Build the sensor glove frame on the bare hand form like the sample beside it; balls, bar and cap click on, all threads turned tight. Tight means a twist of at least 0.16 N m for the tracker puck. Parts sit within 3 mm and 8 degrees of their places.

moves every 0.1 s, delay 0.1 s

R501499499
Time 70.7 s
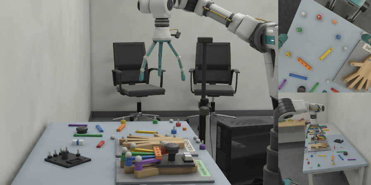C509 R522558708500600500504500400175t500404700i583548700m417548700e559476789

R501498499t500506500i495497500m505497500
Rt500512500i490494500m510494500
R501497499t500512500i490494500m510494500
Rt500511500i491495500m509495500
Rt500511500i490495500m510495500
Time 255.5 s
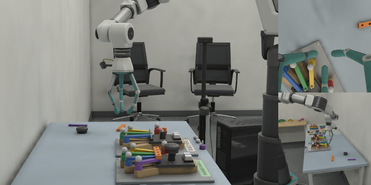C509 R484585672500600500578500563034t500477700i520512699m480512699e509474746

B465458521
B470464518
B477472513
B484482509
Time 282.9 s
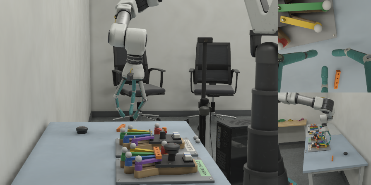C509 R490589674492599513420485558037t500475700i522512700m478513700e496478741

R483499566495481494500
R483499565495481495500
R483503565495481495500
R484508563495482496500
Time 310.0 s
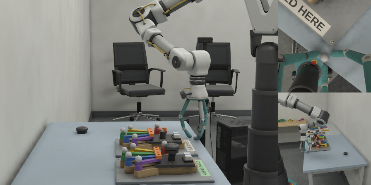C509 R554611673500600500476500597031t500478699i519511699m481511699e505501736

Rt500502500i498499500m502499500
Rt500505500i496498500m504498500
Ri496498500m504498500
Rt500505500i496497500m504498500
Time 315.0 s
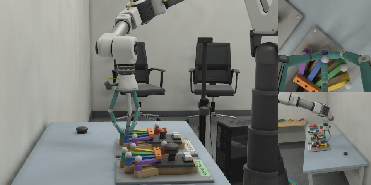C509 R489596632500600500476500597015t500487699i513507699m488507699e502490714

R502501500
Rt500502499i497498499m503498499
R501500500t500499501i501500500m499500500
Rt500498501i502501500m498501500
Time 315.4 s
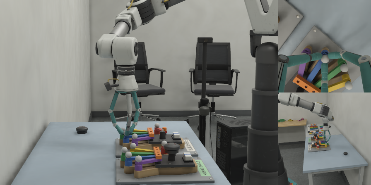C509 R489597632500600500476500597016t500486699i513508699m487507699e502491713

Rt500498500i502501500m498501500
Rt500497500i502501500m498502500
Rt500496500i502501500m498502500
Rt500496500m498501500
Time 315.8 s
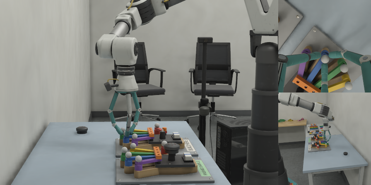C509 R489597632500600500476500597022t500483699i515509699m485509699e502491713

Ri501501500m498501500
R502494500
R502489501i501500500
R501484501
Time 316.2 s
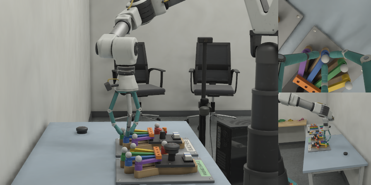C509 R489596631500600500476500597026t500480699i516510699m483510699e502490713

R501484502
R501488501
hold
hold
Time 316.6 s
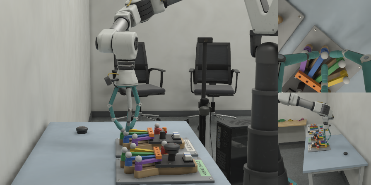C509 R489592632500600500476500597027t500480699i517509699m483510699e501488715

Rt500501500i498499500m502499500
Rt500504500i497498500m503498500
Rm503498500
Rt500504500i497498500m503498500
Rt500504501i497498501m503498501
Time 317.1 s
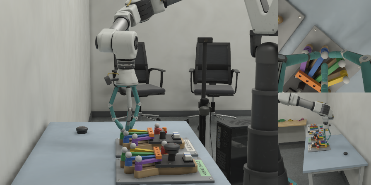C509 R489592632500600500476500597019t500484699i514508699m486508699e501488715

Ri497498501m503498501
Rt500504500i496498500m504498500
Rt500506500i495498500m505497500
Rt500506500i495498500m505497500
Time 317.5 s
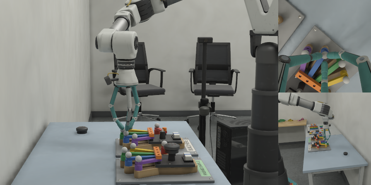C509 R489592632500600500476500597011t500488700i511506700m489506700e501488715

Rt500505500i495498500m505497500
Rt500505500i495497500m505497500
R502502500t500506498i493496497m507496497
R501505500t500511496i487492494m513492494
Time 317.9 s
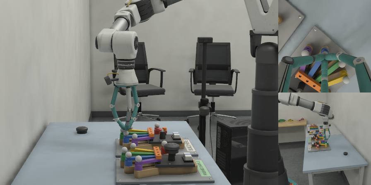C509 R489592632500600500476500597000t500494700i506504700m494503700e501488715

R501505500t500506498i493496497m507496497
hold
R502501501t500509497i490494496m511494496
hold
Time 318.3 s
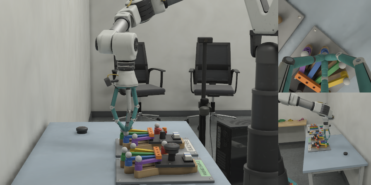C509 R489593632500600500476500597000t500495700i505504700m495503700e501489714

hold
R502506501t500508497
R502512501
R502517501
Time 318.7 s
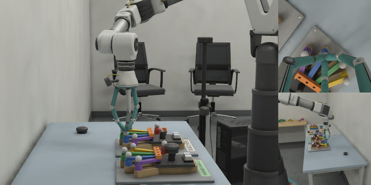C509 R489593632500600500476500597000t500496700i505504700m495503700e501489715

R502521502
R502521502
R502520503
R502520503
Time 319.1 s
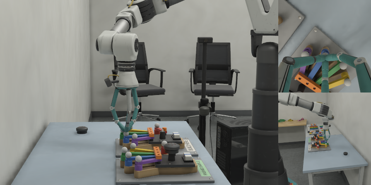C509 R489594631500600499476501597000t500497699i505505699m495505699e501490713

hold
hold
R502514503
R501508503i490492497m510492497
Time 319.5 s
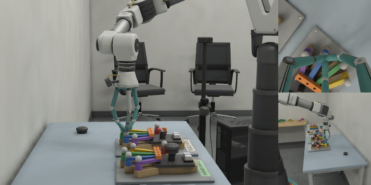C509 R489594631499600499476500597000t500497699i505505699m495505699e501490714

R501500502t500503499i494494498m507495498
R501493502t500496500i501499500m500499500
R500486503t500492500i505502500m495502500
R497479507500498500500t500496500i502501500m498501500
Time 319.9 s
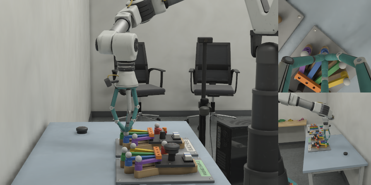C509 R488593632500600500476500597002t500492699i507504699m494504699e501489715

R490479518499492500500t500493500i506503500m494503500
R481484531500485500500t500490500i509505500m491505500
R472490543500480500500t500485500i513507500m486507500
R467494548500477500500t500484500i515508500m485509500
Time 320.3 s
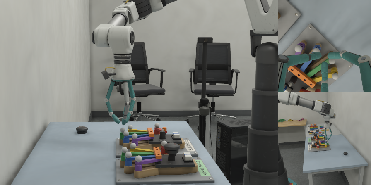C509 R484587638500600500466500594021t500482699i514508699m486508699e499486720

R465497551500476500500t500484500i515509500m485509500
R465498551500475500500t500489500i511506500m489506500
R465499551500475500500m494503500
R465498551500475500500
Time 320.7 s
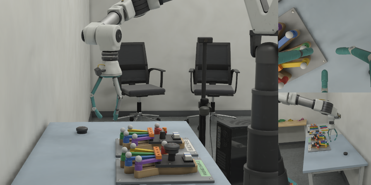C509 R470587657500600500438500579060t500463699i532518699m468518699e497482737

R465499551500475500500
R465498551500475500500e501491528
R465499551500475500500
R464499551500475501500
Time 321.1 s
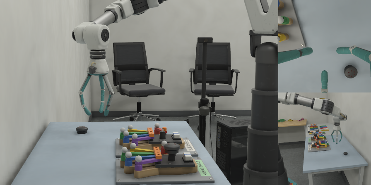C509 R459587672500600500420501561061t500463699i532518699m468518699e497480745

R465502552500475501500
R465507551500475501500
R469517546500477500500
R474527538500481500500
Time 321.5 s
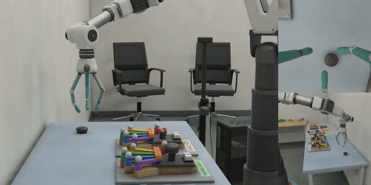C509 R445589691500600500405500532061t500463699i532518699m468518699e498479754

R483530525500487500500
R492528513
R499518505
hold
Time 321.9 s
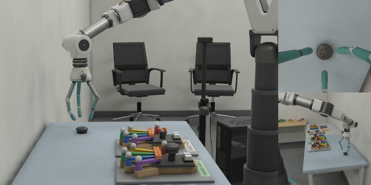C509 R441599697501600499402501521061t500463699i532518699m468518699e499484751

hold
hold
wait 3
R502497499
hold
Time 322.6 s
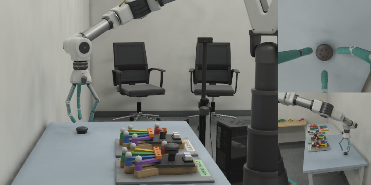C509 R441600697500600500402501521061t500463699i532518699m468518699e499484751

hold
hold
R502501500500497501500
R502503500500495501500
R503507501500491500500
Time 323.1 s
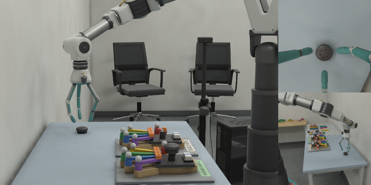C509 R441600697500600500402500521061t500463699i532518699m468518699e499484751

R502510501500490500500
R502513501500491500500
R502516500500493500500
R502517500
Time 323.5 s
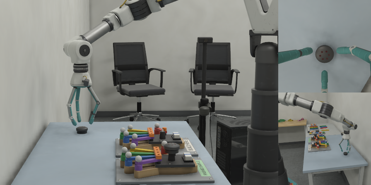C509 R441603697500600500401500511061t500463699i532518699m468518699e500486750

R502516500
R502510500
R503504500500500501500
R502500501
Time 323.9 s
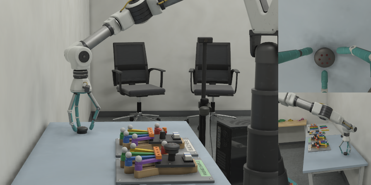C509 R441609697501600500400501507061t500463699i532518699m468518699e500489747

Rt500502500i498499500m502499500
Rt500508500i493496500m507496500
Rt500501500i498499500m502499500
Rt500505499i493496499m508496498
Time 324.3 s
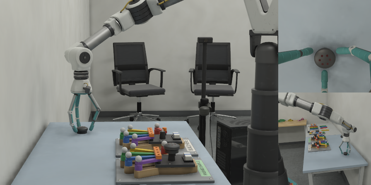C509 R441610698500600500400500507052t500468699i528516699m472516699e501490747

Rt500503500i497499500m503498500
Ri497498501m504498501
Rt500503501i498499501m502499501
Rt500502499i497498499m503498499
